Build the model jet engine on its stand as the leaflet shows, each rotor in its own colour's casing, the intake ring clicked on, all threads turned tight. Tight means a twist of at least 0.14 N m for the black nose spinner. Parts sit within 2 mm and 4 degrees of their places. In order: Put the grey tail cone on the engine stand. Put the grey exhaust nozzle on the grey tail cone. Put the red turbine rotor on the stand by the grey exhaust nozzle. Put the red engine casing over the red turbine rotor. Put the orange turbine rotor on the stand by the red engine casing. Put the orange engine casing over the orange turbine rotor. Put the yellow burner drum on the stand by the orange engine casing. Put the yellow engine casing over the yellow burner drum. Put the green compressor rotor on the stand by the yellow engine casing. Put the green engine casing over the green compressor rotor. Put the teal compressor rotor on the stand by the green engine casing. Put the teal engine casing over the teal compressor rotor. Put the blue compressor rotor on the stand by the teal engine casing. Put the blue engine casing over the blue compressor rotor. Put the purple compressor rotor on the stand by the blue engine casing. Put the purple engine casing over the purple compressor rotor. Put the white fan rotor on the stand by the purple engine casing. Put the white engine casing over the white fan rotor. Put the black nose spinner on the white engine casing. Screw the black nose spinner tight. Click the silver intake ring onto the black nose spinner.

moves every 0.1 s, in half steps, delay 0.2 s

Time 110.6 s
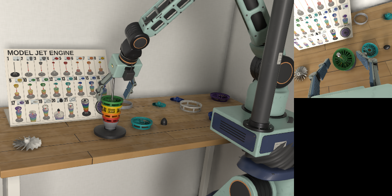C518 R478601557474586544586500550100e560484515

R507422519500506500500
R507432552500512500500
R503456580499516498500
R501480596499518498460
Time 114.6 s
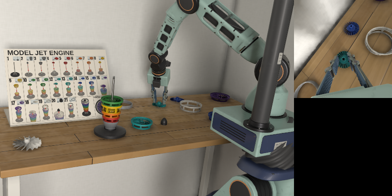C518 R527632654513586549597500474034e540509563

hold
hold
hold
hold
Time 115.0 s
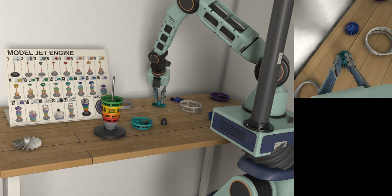C518 R527632654513586549597500474016e540509563

hold
R499478498
R496454493500498500500
R490436480498494501500
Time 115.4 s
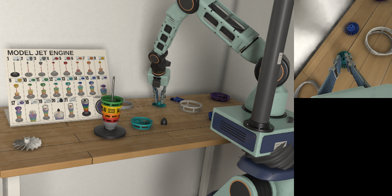C518 R527632654513586549597500474016e540509563

R484428465500492500500
R472432446500488500500
R465442429499486498500
R461448422499482498500
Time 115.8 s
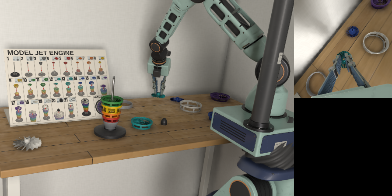C518 R524619650510587549598501478016e545499558

R458450420499482498500
R458452419499482498500
R457452417500482500500
R460452418500482500500
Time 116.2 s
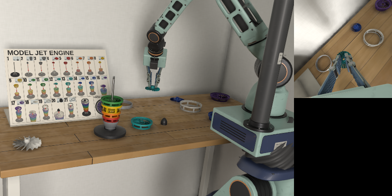C518 R515606631503586550600500493016e552489544

R458452419498482501500
R456452419498480499500
R458454419499480498500
R458454419500482500500
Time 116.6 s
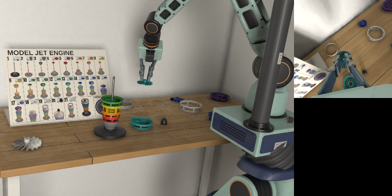C518 R505595613496586550600501507016e560482533

R458452419500482500500
R458452419500482500500
R458452419500482500500
R458452419500480500500
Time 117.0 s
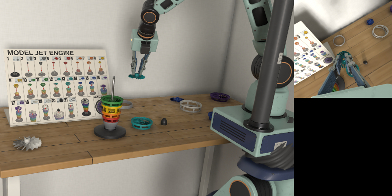C518 R496584595489586549598500522016e569477527

R458452419500480500500
R458452419500482500500
R458454419499482498500
R461458422498482499500
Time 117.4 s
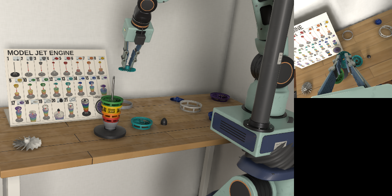C518 R487573577481586547593500536016e576474524

R465466431498484501500
R473488451501488502500
R483506470500492500500
R492512486
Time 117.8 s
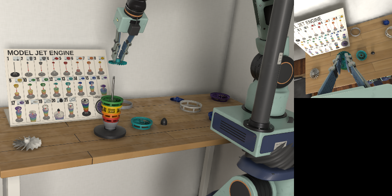C518 R479565561476586544588500548016e577474522

R499508496
R500506500
hold
hold
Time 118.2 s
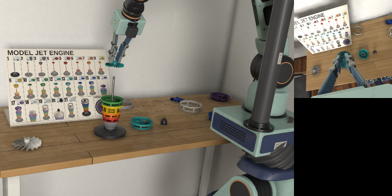C518 R477567558475586544587500550016e576474521

hold
R500518500
R502536499501500502500
R500540500
R502532499
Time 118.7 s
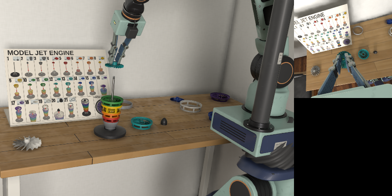C518 R477568558475587543587500550016e575475521

R500524500
R500516500
R500508500
hold
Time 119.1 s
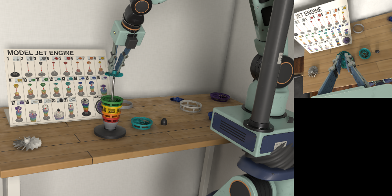C518 R477576558474586544587500550016e573476520

hold
hold
R500524500
R500548500
R500570500502500499500
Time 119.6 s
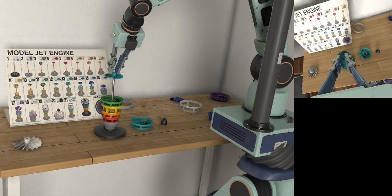C518 R477577558474586544587501550016e573476520

R500576500
R500568500
R500552500
R500534500
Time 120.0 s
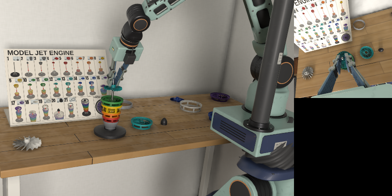C518 R477591558475586545587500549016e566480517

R500518500
R500508500
R500502500500500500518
R500502500
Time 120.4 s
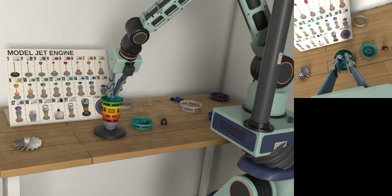C518 R477599558475586544587500550016e561483515

hold
hold
hold
hold
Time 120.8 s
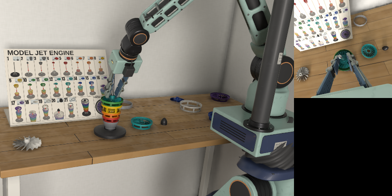C518 R477599558475586544587500550034e561483515

hold
Re502496514
Re500496523
R503494497
R511476486
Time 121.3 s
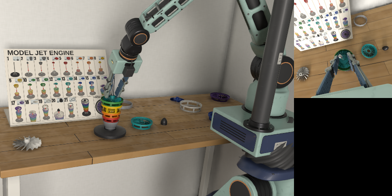C518 R477599558475586544587500550034e561482516

R521456477500502500500
R538442472500506500500
R542448473500508500500e554472514
R525472485e528484519
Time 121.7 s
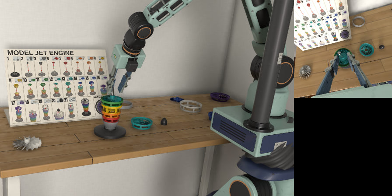C518 R480592555475586545587500549034e566480518

R505494496e504496515
R502502501499502498540e498500515
R530486497499510498540
R565472494498520499540
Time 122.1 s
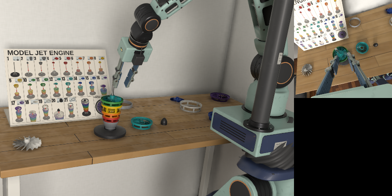C518 R485587552476586546589500546034e573476521

R572490512498526501540
R563522544500532500540
R544548566499534498540
R531558577499532498500
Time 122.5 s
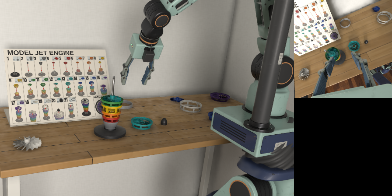C518 R498585554483586548595501532073e580473523

R520562577499528498500
R516564577500526500500
R514568569500522500500
R513574559500520500500
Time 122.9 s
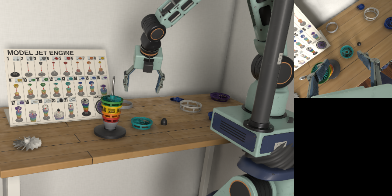C518 R504598570496587550600500509106e572476524

R508578541500514500500
R505576526501508502500
R504562513501504502500e454534501
R501544504
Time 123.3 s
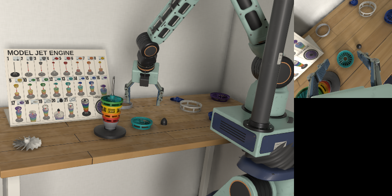C518 R506614581503587550600499495106e557484525

R500524500
hold
hold
hold
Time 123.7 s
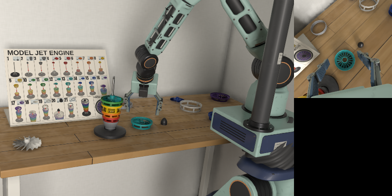C518 R507623582503587550600500494106e549490525

R500514500
R500530500
R500536500
R502532499
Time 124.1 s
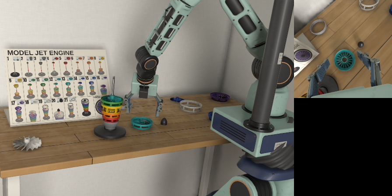C518 R507625582503587550600500494106e549491525

R500526500
R500522500
R500514500
hold
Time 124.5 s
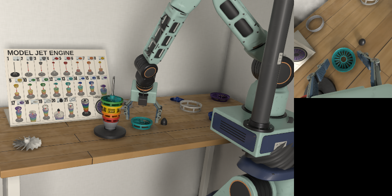C518 R507631582503587550600500494106e544495523

hold
R500500500500500500460
R500500500500500500460
R500500500500500500460
R500500500500500500460
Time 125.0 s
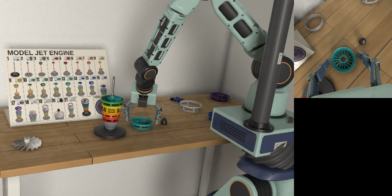C518 R507633582503587550600500494104e543497523

R500500500500500500490
R500500500500500500490
R500500500500500500490
hold
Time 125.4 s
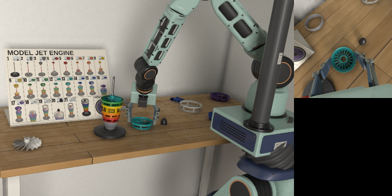C518 R507633582503587550600500494089e543497523

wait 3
R498476499
R496450499500498500500
R489428497500496500500
R479416498500492500500
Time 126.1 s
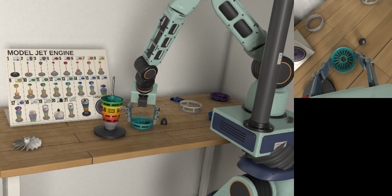C518 R507631582503587550600500494089e544495523

R466410497499488498500
R457410496499484498500
R448408494500482500500
R446410495502482499500
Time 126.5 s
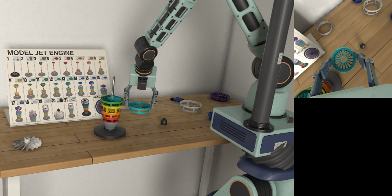C518 R502613582499587550600500501089e555485526

R442408494502480499500
R443410491500478500500
R446410486500478500500
R446410480501476502500
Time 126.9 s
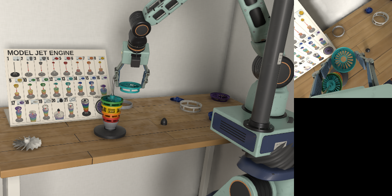C518 R490592580493587550599500515089e564480529

R453418461500474500500
R462426442500472500500
R480456425500474500500
R500492421500478500500
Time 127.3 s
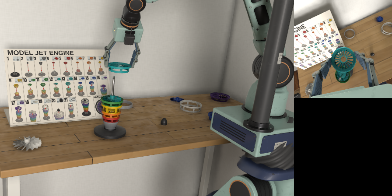C518 R479573575484587547594500533089e570477530

R505514438500484500500
R504522463500492500500
R500518485
R501512496
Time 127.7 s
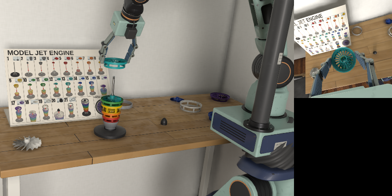C518 R477568561476587544588500548089e575474528

R501506502
hold
hold
hold
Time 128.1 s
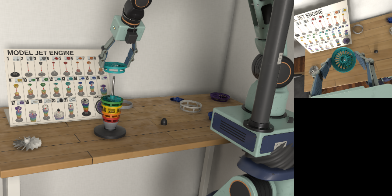C518 R477572558475587543587500549089e574475527

R499520498
R499540498
R500562500
R500574500
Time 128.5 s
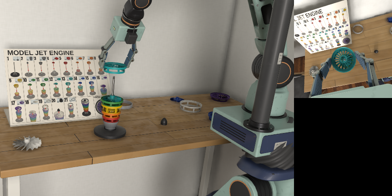C518 R477572558475587543587500549089e574475527

R500576500
R500568500500498500500
R500550500
R502536499
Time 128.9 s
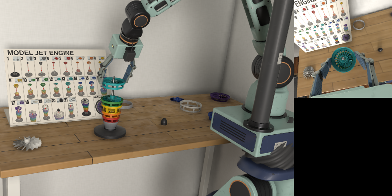C518 R477589558476587544587500549089e567478526

R500524500
R500516500
R500512500
R500510500
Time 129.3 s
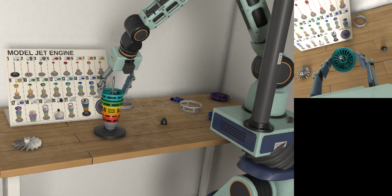C518 R477597558475587543587500550089e562481525

hold
hold
hold
hold
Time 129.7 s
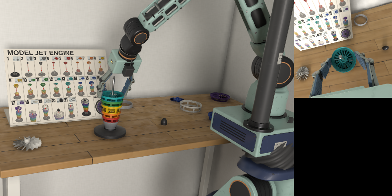C518 R477599558475587543587500550089e561482524

R502502501
R503502503
hold
hold
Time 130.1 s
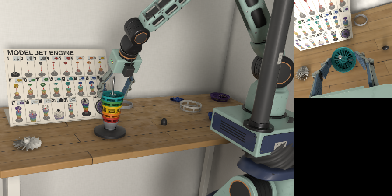C518 R477599558475587543587500550089e561481524

hold
R500500500500500500517
hold
hold
hold
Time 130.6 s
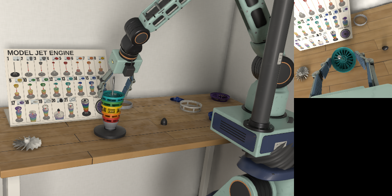C518 R477599558475587543587500550091e561481524

hold
hold
R504478493
R509458495500504500500
R501456533500510500500
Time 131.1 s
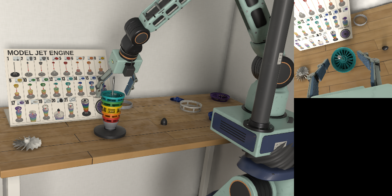C518 R477599558475587543587500550106e561481524

R490472580500516500500
R499496611500522500500
R521512621500526500460
R540522617500526500460
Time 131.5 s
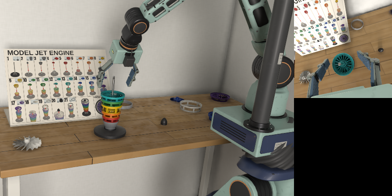C518 R477591565478587545590500544106e564480527

R554522615502526499460
R567524610502526501460
R574522605501528502460
R576522603500528500463
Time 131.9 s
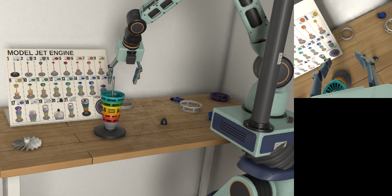C518 R485595592488587548597500525085e560482535

R576524603500528500500
R576524603502528499500
R578524604502528499500
R575524601500526500500
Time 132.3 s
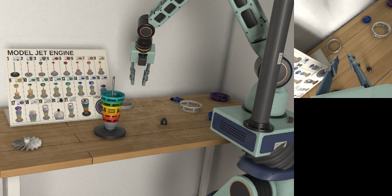C518 R499600612496587550600500507035e559483542

R576522605500528500500
R575522601500526500500
R575522601502526499500
R575522601502526499500
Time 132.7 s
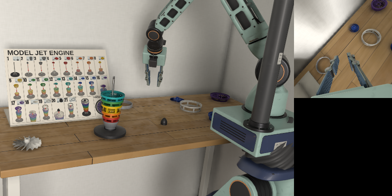C518 R518606638509587549599500483034e557488553

R575524601500528500500
R575522601501528502500
R575524599502526501500
R567528589502522499500
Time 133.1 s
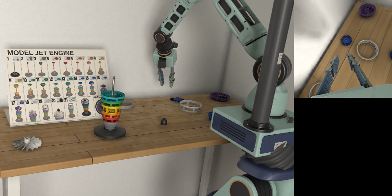C518 R535611660519587546593499463034e555495568

R552532570502518499500
R531532543502512499500
R514530521
R504518507
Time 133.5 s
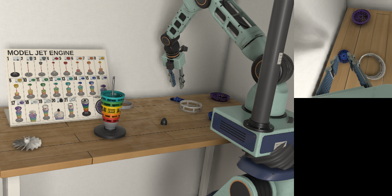C518 R550617679527587542584500447034e557506583

hold
hold
hold
hold
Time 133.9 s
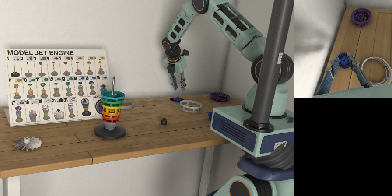C518 R552622682528587542583500445034e556510586

R498516501
R496532501e496518514
R496538501
R496536501
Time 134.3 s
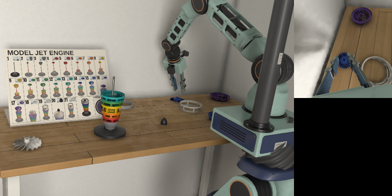C518 R551624682528587542584500445034e556510586

R496530501
R500524500
R500512500
hold
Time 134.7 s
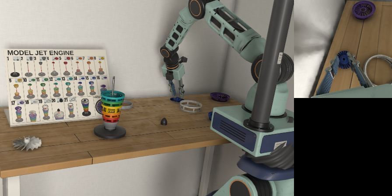C518 R551631682528587542584500445034e554515588

R500500500
R500500500500500500466
R500500500
hold
